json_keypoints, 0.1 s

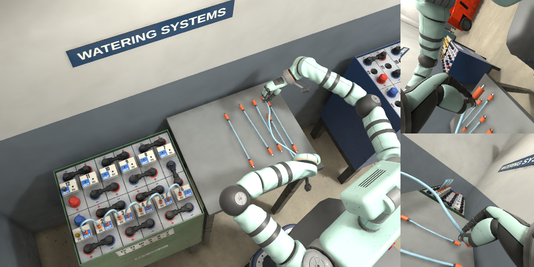R 616 -173 1029, -3 39 -92, 49 81 32, 0, tips 12 32 104, 14 47 106, 6 38 53. L 324 -85 1028, 32 0 -95, 21 97 7, 0, tips 13 -33 104, 13 -48 106, 6 -38 53. Base. Camera 190 594 2394, 32 -30 -90, -66 -75 2
{"right": {"points": [619.6, -219.8, 1139.7, 611.3, -181.5, 1025.8, 621.2, -165.4, 1032.2], "thumb": [12.1, 32.3, 104.5], "index": [13.6, 47.4, 106.0], "middle": [5.5, 37.6, 52.5]}, "left": {"points": [286.3, -85.2, 1141.9, 326.5, -75.3, 1028.8, 322.2, -94.8, 1027.3], "thumb": [12.8, -32.7, 104.1], "index": [13.3, -48.2, 106.2], "middle": [5.6, -37.7, 52.5]}, "base": [0.0, 0.0, 0.000]}

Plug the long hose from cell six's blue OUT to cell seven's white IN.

{"right": {"points": [617.7, -218.0, 1138.2, 607.6, -177.9, 1025.1, 617.5, -161.8, 1031.7], "thumb": [20.1, 75.3, 72.5], "index": [24.5, 4.4, 71.0], "middle": [5.5, 37.6, 52.4]}, "left": {"points": [283.7, -82.1, 1141.9, 324.2, -71.5, 1029.0, 320.0, -91.0, 1027.4], "thumb": [19.8, -75.0, 72.8], "index": [24.4, -3.9, 70.1], "middle": [5.6, -37.7, 52.3]}, "base": [0.0, 0.2, 0.000]}
